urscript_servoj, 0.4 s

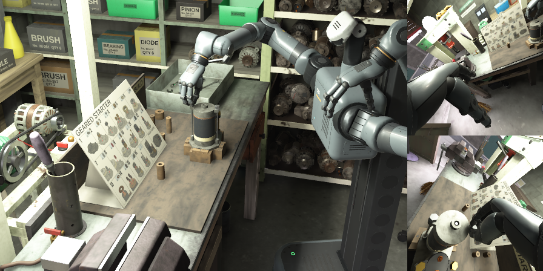R joints 96 78 -74 113 105 -55 9, 579 -113 1024, 3 3 -100, 67 75 4, 5, tips 16 36 123, 25 58 124, 6 58 125, -13 40 60. L joints -66 83 136 114 126 -115 25, 207 422 1249, 0 1 -100, -100 0 0, 96, tips 17 13 122, 29 -106 123, 6 -107 125, -18 -107 121. Torso joints 515. Base. Camera 676 1584 1848, -7 -87 -49, -100 8 -1
servoj([1.6672, 1.3698, -1.2924, 1.9764, 1.8283, -0.9591, 0.1638]) # right
rq_move(240) # right
set_thumb([0.016, 0.036, 0.123]) # right
set_index([0.025, 0.058, 0.124]) # right
set_middle([0.006, 0.058, 0.125]) # right
set_ring([-0.013, 0.040, 0.060]) # right
servoj([-1.1464, 1.4511, 2.3792, 1.9937, 2.1914, -2.0107, 0.4279]) # left
rq_move(0) # left
set_thumb([0.017, 0.013, 0.122]) # left
set_index([0.029, -0.106, 0.123]) # left
set_middle([0.006, -0.107, 0.125]) # left
set_ring([-0.018, -0.107, 0.121]) # left
set_torso([0.515])
set_base([0.000, 0.000, 0.0000])

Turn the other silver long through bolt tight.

servoj([1.7775, 1.3369, -1.4304, 2.1300, 1.3552, -1.1412, 1.0996]) # right
rq_move(255) # right
set_thumb([0.019, 0.056, 0.115]) # right
set_index([0.024, 0.050, 0.121]) # right
set_middle([0.006, 0.046, 0.119]) # right
set_ring([-0.013, 0.042, 0.056]) # right
servoj([-1.1463, 1.4508, 2.3784, 1.9943, 2.1909, -2.0096, 0.4275]) # left
set_base([0.000, 0.000, -0.0002])
